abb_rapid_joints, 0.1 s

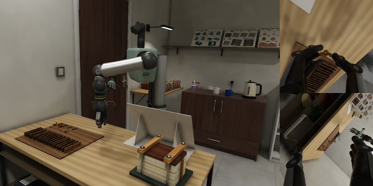R joints 113 128 -138 142 -48 13 3, 279 -221 201, 34 76 -56, -31 65 69, 126, tips 0 -76 145, 23 74 147, 0 74 147, -23 74 147. L joints 101 74 -113 98 -77 1 1, 459 485 164, 0 0 -100, 38 93 0, 34, tips 0 24 144, 23 -17 145, 0 -28 147, -23 -17 145. Torso joints 815. Base. Camera 611 1604 592, -33 -92 -21, -95 33 4
T_ROB_R: MoveAbsJ [113.2,127.9,-138.1,142.0,-48.0,13.3,2.6], vmax, fine, tool0;
T_ROB_R: g_MoveTo 126.1;
T_ROB_R: Set_thumb [0.0,-75.7,145.3];
T_ROB_R: Set_index [23.0,74.2,146.8];
T_ROB_R: Set_middle [0.0,73.9,146.7];
T_ROB_R: Set_ring [-23.0,73.9,147.0];
T_ROB_L: MoveAbsJ [100.6,73.8,-113.3,97.9,-76.7,0.9,1.4], vmax, fine, tool0;
T_ROB_L: g_MoveTo 33.7;
T_ROB_L: Set_thumb [0.0,23.9,144.3];
T_ROB_L: Set_index [23.0,-17.2,145.0];
T_ROB_L: Set_middle [0.0,-27.5,147.1];
T_ROB_L: Set_ring [-23.0,-17.4,144.9];
Set_torso [815.0];
Set_base [0.0,0.0,0.0];

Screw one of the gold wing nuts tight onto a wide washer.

T_ROB_R: MoveAbsJ [113.3,127.9,-138.2,142.0,-48.0,13.2,2.7], vmax, fine, tool0;
T_ROB_R: Set_thumb [0.0,-75.6,145.3];
T_ROB_R: Set_index [23.0,73.7,146.3];
T_ROB_R: Set_middle [0.0,73.6,146.8];
T_ROB_R: Set_ring [-23.0,73.8,147.0];
T_ROB_L: MoveAbsJ [101.8,79.6,-112.1,94.9,-79.6,1.0,-1.2], vmax, fine, tool0;
T_ROB_L: g_MoveTo 18.8;
T_ROB_L: Set_thumb [0.0,16.5,142.0];
T_ROB_L: Set_index [23.0,-17.8,144.9];
T_ROB_L: Set_middle [0.0,-14.7,144.1];
T_ROB_L: Set_ring [-23.0,-17.9,144.8];
Set_base [0.0,0.1,0.0];
